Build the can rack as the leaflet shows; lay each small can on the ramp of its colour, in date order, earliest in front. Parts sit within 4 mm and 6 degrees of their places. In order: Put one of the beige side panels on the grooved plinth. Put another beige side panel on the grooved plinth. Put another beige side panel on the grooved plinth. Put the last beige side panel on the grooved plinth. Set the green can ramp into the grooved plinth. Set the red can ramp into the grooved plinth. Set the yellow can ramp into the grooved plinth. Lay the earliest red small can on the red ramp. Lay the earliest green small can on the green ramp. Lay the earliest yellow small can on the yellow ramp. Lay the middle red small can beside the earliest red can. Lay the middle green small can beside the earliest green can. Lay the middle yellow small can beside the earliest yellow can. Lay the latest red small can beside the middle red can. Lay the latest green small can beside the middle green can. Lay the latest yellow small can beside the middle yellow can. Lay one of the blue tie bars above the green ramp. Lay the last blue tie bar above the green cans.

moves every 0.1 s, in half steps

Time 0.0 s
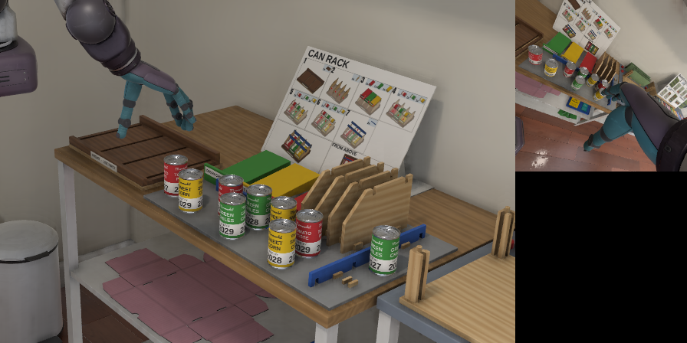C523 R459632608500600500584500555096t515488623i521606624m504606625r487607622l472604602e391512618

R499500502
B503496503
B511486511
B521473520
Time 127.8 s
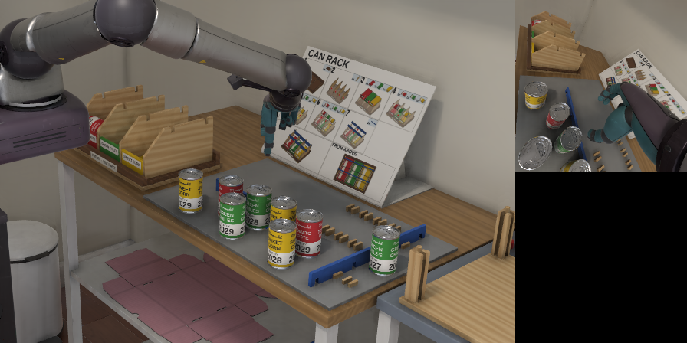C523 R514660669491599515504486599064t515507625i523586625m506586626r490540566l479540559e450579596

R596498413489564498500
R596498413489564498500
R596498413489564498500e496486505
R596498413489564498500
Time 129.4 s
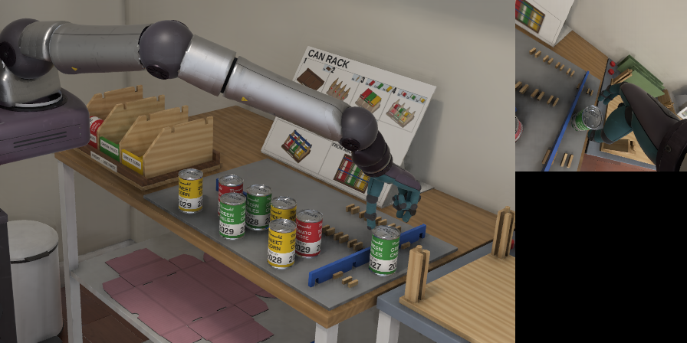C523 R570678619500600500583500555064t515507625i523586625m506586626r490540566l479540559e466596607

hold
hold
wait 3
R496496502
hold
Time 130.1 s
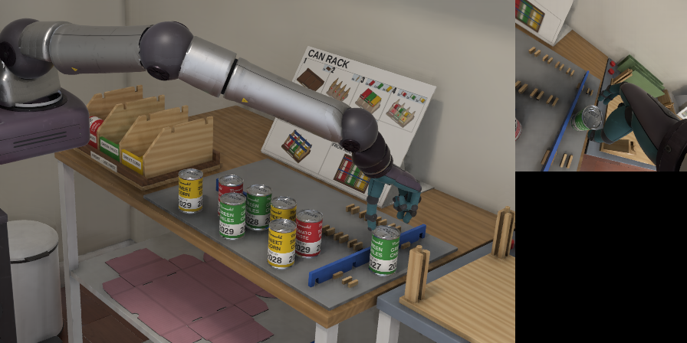C523 R570679619500600500583500555064t515507625i523586625m506586626r490540566l479540559e466597607

R496496502
hold
hold
R497512500
R497528500
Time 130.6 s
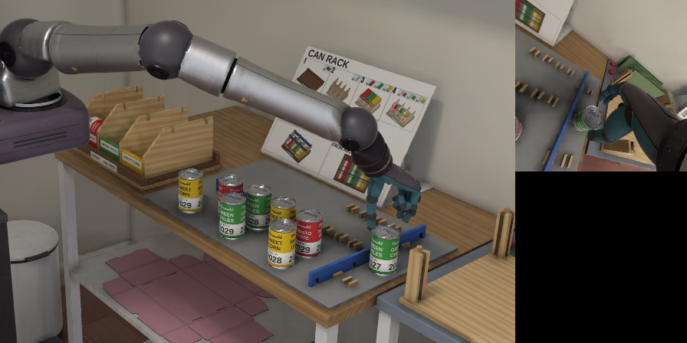C523 R570679619500600500583500555064t515507625i523586625m506586626r490540566l479540559e466597607

R497544500
R497550500
R497548500
R497540500
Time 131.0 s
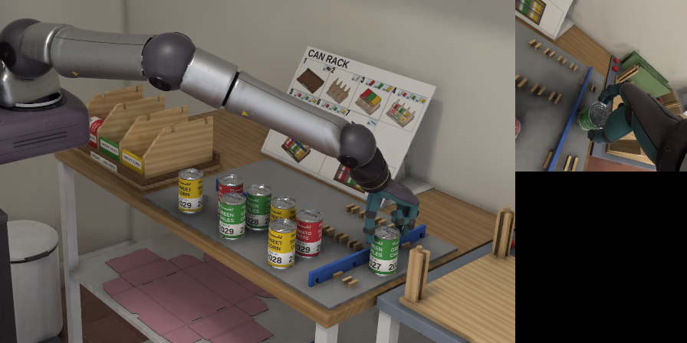C523 R570687619500600500583500555064t515507625i523586625m506586626r490540566l479540559e467602608

R497524500
R497510500
hold
hold
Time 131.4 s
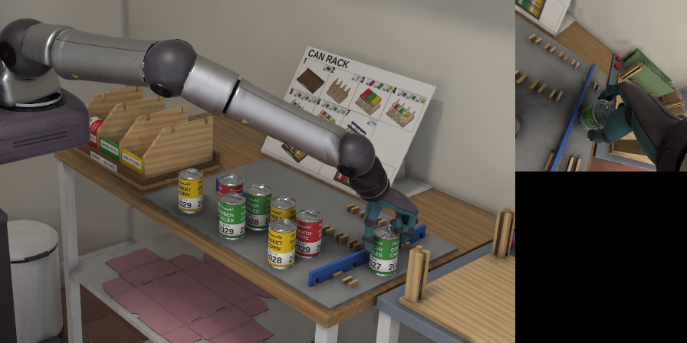C523 R570691619500600500583500555064t515507625i523586625m506586626r490540566l479540559e468605608

hold
Rt500511500i500488500m500488500
hold
Rt500511500i500488500m500487499
Rt500499500i500499500m500499499
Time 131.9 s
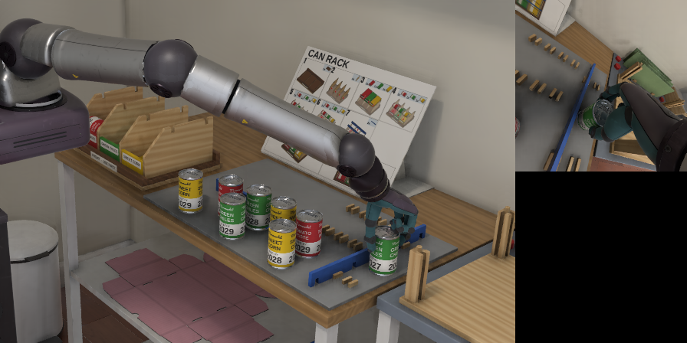C523 R570691619500600500583500555049t515513625i524576626m506577626r490540566l479540559e468605608

Rt501507499i500498499m500497498r500500499
Rt501515498i499495499m500494498r500500497l500500497
Rt501519497i499492499m500492498
Rt501517497r500500497
R497486500t501518497i499490499m500490498r500500497l501501498
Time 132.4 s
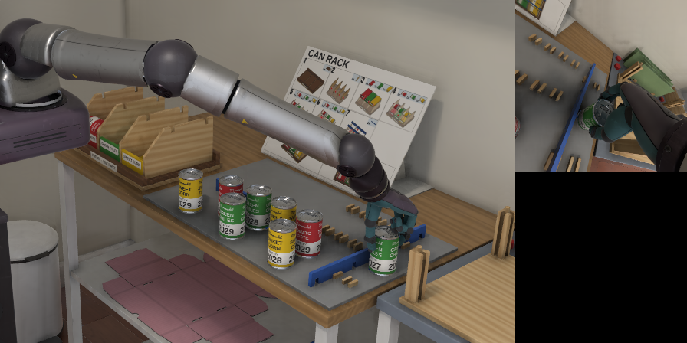C523 R570691619500600500583500555048t515514624i524577625m506577625r490540563l479540556e468605608

R497466500l501501498
R495440506500496500500r500500497l500501498
R487418515500490497500
R470420541501478493500i499490498r500501497l500500498
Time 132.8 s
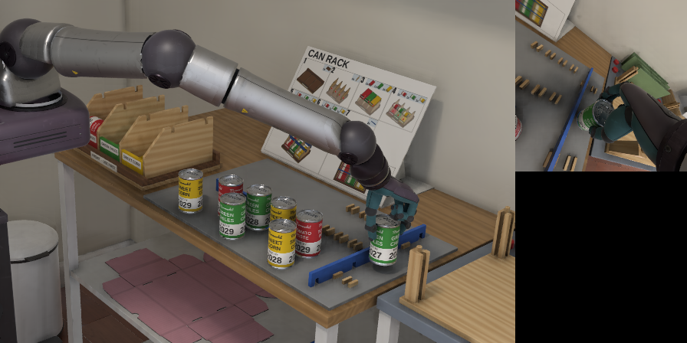C523 R569683620500600500582500557047t515514624i524577626m506577626r490540560l479541554e466599607

R449446572500460487500
R432476600502444483500l500501498e464474459
R425496612503436481500r500501499e466498457
R425502615503434481500
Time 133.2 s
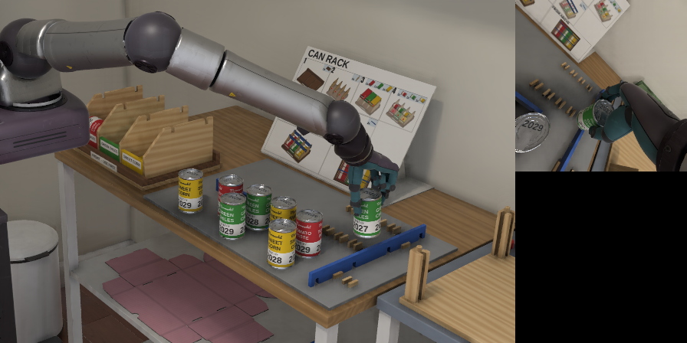C523 R560677634509600502562493578047t515514624i524576625m506576625r490541557l478542552e460592601

R424504616503434481500
R424506616503434481500r499501499l500500499
R422506615504434480500
R422506615504434480500
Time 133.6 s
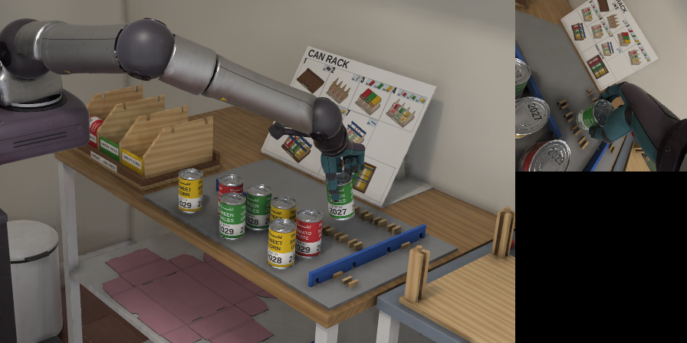C523 R548678655519598508526487596047t515514624i524576625m506576625r490542556l478542551e458594597

R422506615504434480500
R423506614501434480500
R423506614501434480500
R423506614503434481500
